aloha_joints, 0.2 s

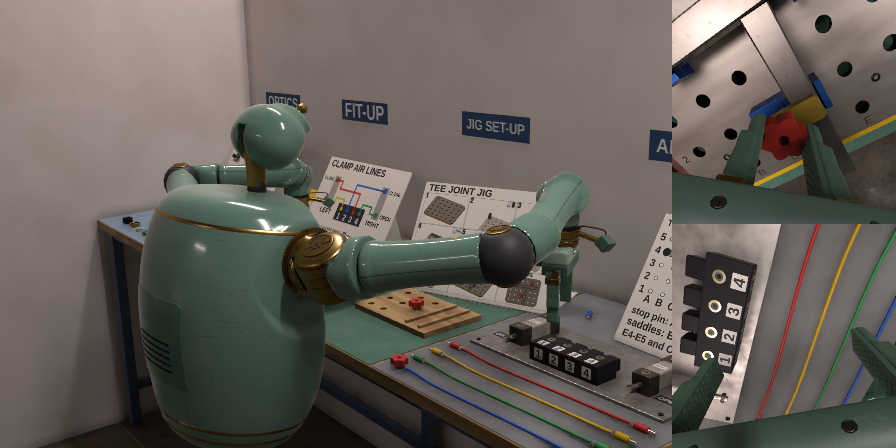R joints 128 69 -109 96 -120 118 -131, 480 -425 172, 0 -1 -100, -89 -45 1, 110. L joints 121 74 -109 111 131 -109 24, 442 386 114, 0 -1 -100, -73 -68 1, 32. Torso joints 272. Base. Camera -697 -1320 707, 58 78 -25, 80 -60 -4
[2.116, 1.292, -1.895, 1.939, 2.288, -1.897, 0.422, 0.29, 2.231, 1.205, -1.901, 1.679, -2.095, 2.067, -2.281, 1.00, 0.272, 0.000, 0.000, 0.000]

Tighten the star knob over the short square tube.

[2.120, 1.291, -1.899, 1.944, 2.278, -1.893, -0.079, 0.00, 2.231, 1.204, -1.901, 1.678, -2.095, 2.068, -2.282, 1.00, 0.272, 0.000, 0.000, 0.000]
